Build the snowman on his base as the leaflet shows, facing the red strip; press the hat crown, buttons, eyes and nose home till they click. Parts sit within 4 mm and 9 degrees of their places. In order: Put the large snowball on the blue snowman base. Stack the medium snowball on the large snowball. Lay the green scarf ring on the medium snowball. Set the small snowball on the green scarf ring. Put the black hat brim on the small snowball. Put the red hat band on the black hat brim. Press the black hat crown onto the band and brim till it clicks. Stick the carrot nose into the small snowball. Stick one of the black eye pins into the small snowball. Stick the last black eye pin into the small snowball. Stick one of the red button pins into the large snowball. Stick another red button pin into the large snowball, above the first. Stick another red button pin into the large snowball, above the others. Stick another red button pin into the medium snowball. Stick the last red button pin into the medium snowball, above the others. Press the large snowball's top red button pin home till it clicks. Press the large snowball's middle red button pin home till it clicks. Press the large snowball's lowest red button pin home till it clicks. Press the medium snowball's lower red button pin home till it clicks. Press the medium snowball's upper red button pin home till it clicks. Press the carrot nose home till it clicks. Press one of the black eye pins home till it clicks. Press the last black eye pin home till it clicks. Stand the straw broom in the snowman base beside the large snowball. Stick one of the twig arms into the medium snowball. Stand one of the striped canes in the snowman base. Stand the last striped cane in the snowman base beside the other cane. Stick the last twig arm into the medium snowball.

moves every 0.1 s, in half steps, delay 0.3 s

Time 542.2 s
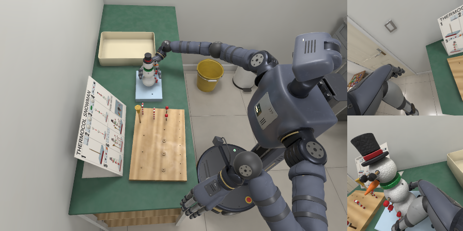C556 R481749482504552415400500495096t515488623i523605624m506606625r491540563l478540557e577709503 L530683294500600500588500547096t515512623i521394624m504394625r487393622l472396602e599667248

R500518500t500509501i500496501m500495500
R501512497t500510501i500494501
Rt500509501i500496500m500495500
Rt499502500i500502499m500495500
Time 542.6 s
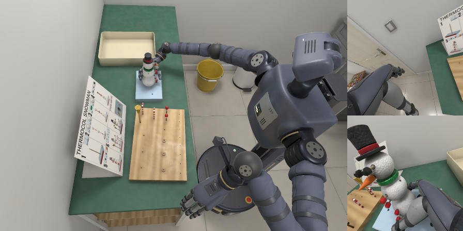C556 R481752482504552415400500495096t515488623i523605625m506606625r491540565l478540559e576710501 L530683294500600500588500547096t515512623i521394624m504394625r487393622l472396602e599667248

R501502497m500495500
Rm500495500
Rt500508501i500499500m500498500
R502502499t501520502i499494502m500493501r499500498l500500498
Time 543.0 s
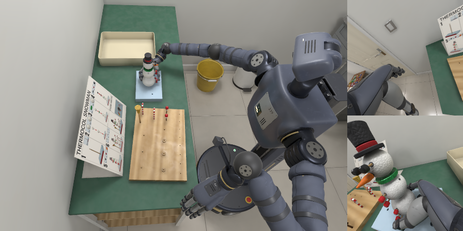C556 R481753482504552415400500495091t515495624i524602626m506599625r491540566l479539559e575711501 L530683294500600500588500547096t515512623i521394624m504394625r487393622l472396602e599667248

Rt501533500i499488502m500487500r500500497l500500497
Rt502539498i499484503m500482499r500500497l501500497
Ri499484503m500480499r500500497l501501497
Rt501533496i499481502m500477498r500500497
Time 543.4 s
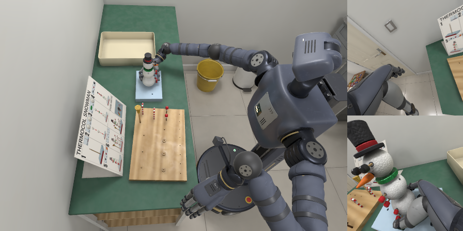C556 R481754482504552415400500495086t516498624i524601626m506599625r490540565l479539558e575711501 L530683294500600500588500547096t515512623i521394624m504394625r487393622l472396602e599667248

Rr500500497l500500498
Rr500500497l500500498
Rt500534496i499483502l500500498
Rr500501498l500501498
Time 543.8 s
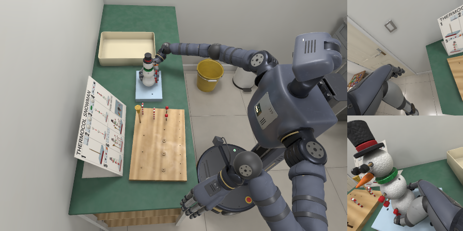C556 R481754482504552415400500495079t516504625i524598627m506597625r490540561l479540555e575711501 L530683294500600500588500547096t515512623i521394624m504394625r487393622l472396602e599668248

Rt500526498i499487502m500484500
Rt500509500i499496501m500494500r500500501l500500501
R502500499t500499500i500501500m500501500
Rt500498500i500501500m500502500
Rt500497500i500502499m500503500
Rt500496500i500502499m500503500
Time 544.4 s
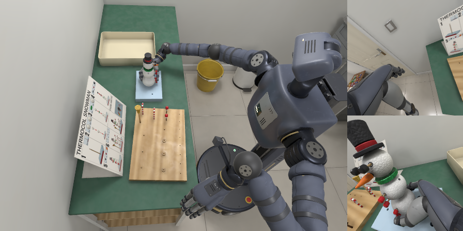C556 R481754482504552415400500495080t516503625i524598626m506597625r491540558l479540552e575711501 L530683294500600500588500547096t515512623i521394624m504394625r487393622l472396602e600667248

Rt500488499i500503499m500507500r500500502l500500502
Ri500504499m500505500r500499503
Rr500500502
Rt499498500r500500502l500500502
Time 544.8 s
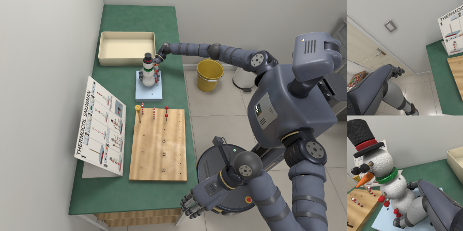C556 R481754482504552415400500495087t516499625i524602625m506601625r491540559l479540554e575711501 L530683294500600500588500547096t515512623i521394624m504394625r487393622l472396602e599668248

R500500500r500500502
R500508500l500500502
R500518500r500500502l500500502
R500520500r499501502l501499502
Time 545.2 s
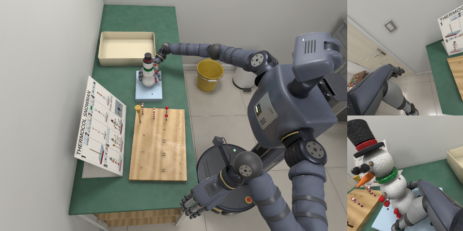C556 R481754482504552415400500495096t516489623i524606624m506606625r491540562l478540556e575711501 L530683294500600500588500547096t515512623i521394624m504394625r487393622l472396602e599667248

R500518500t500506501i499493501m500495500
R499512498i499492501m500494500
Rt500507501m500494500r500500501
Ri500501500m500494500
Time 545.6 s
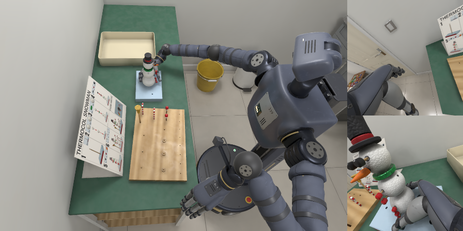C556 R481757482504552415400500495096t515489623i524606624m506606625r490540565l478540559e574712499 L530683294500600500588500547096t515512623i521394624m504394625r487393622l472396602e599667248

R502502499t500502500m500494500
Rt500497500m500494500
Rt500496499m500494500
Rm500495501
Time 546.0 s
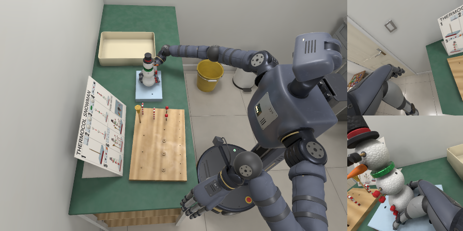C556 R481758482504552415400500495089t515495624i524600625m506599625r490540566l479539559e573712499 L530683294500600500588500547096t515512623i521394624m504394625r487393622l472396602e599667248

Rt500503501i500496501m500498501
Rt500516503i500491502m500493500r500501498l500500499
Rt501529503i499485503m500487499r500500497l500500497
Rt501536500i499481503m500483498r500500497
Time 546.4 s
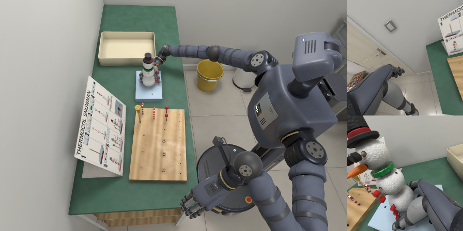C556 R481758482504552415400500495090t515492624i524602625m506593625r490540566l479539559e574712499 L530683294500600500588500547096t515512623i521394624m504394625r487393622l472396602e599668248

Ri499481502m500483498r500500497l501500497
Rt501528498i499480501m500483497r500500497l501501498
Rr500500497l501501498
Rr500500497l500500498
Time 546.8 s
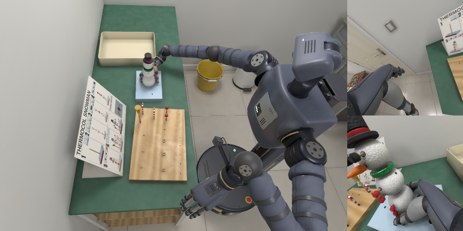C556 R481758482504552415400500495075t515504627i524598626m505590626r490540563l479539557e573712499 L530684294500600500588500547096t515512623i521394624m504394625r487393622l472396602e600668248

Rm501485498r500500497l500500498
Rt500528498i499483501l500500498
Rr500501498l500501498
hold
Ri498482502l500501499
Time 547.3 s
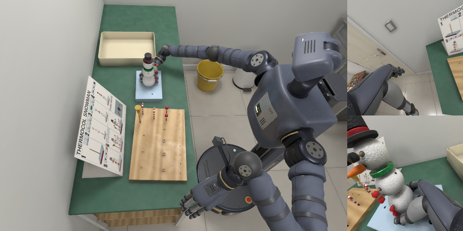C556 R481758482504552415400500495073t516504626i524596626m505588625r490540559l479540553e573712498 L530684294500600500588500547096t515512623i521394624m504394625r487393622l472396602e600668248

Rr499501499l500501499
Rt500521500i499486502m501489499
Rt500507501i500495501m500496500r500501500
R504498499t500499500i500501500m500501500r501499501l500499501
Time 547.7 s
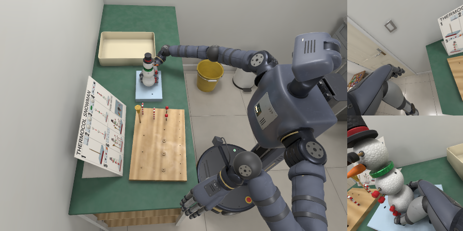C556 R481758482504552415400500495073t515505626i524597626m505588625r491541557l479541552e573712498 L530684294500600500588500547096t515512623i521394624m504394625r487393622l472396602e599667248

Rt500498500i500502500m500502500
R502498499t500497500i500503500m500502500
Rt500496500i500502500m500503500
Rt500498500i500501500
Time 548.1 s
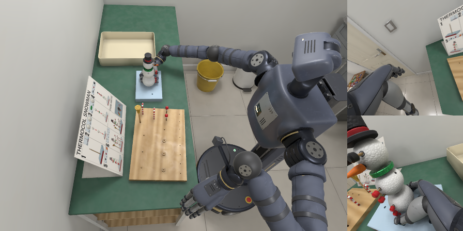C556 R481758482504552415400500495076t515504626i524598626m505590625r490541557l478541551e573712499 L530684294500600500588500547096t515512623i521394624m504394625r487393622l472396602e599667248

Rt500501500
hold
hold
Ri501498501
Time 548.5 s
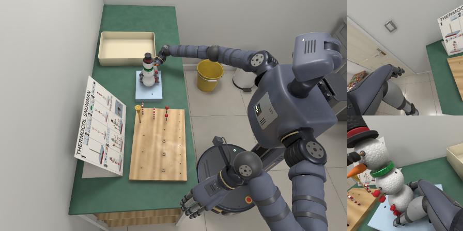C556 R481758482504552415400500495084t515499626i524603625m505593625r491540558l478541552e573712499 L530683294500600500588500547096t515512623i521394624m504394625r487393622l472396602e599667248

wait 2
Ri500497501
R502496499i500496501
R502482499
R502466499
